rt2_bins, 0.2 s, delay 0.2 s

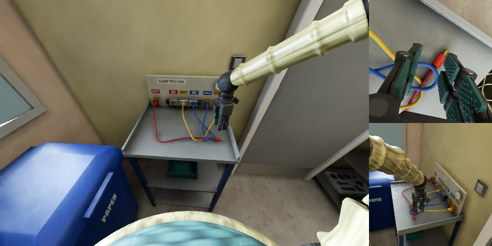R 618 -236 98, 0 -5 -100, -100 -8 1, 35. Base. Head -4 40. Camera 134 -7 533, 76 -5 -65, -7 -100 0

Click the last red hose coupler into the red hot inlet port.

0 124 128 124 128 129 111 175 128 128 128 128 128
